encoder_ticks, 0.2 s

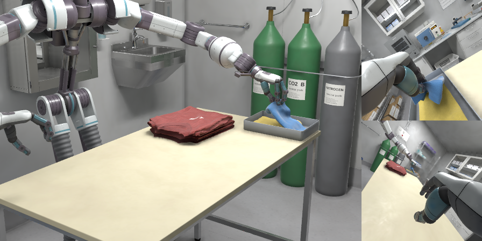R joints 45 77 -42 67 153 -79 -103, 577 -609 183, 18 46 -87, 30 81 50, 60, tips 21 18 153, 30 98 155, 6 98 155. L joints 59 67 -57 88 25 -28 56, 816 542 142, 41 5 -91, -91 -9 -41, 2, tips 16 -40 154, 30 -60 154, 6 -66 155. Torso joints 529. Base. Camera 2035 -1505 764, -64 71 -29, 74 67 0
2555,2928,1567,2814,3791,1155,881,60,21,18,153,30,98,155,6,98,155,2714,2806,1400,3046,2329,1728,2689,2,16,-40,154,30,-60,154,6,-66,155,529,0,0,2048

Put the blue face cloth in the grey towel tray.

2555,2928,1567,2814,3791,1154,881,60,21,18,153,30,98,155,6,98,154,2726,2812,1380,3049,2375,1714,2660,0,23,-63,147,29,-51,150,6,-59,152,529,0,0,2048
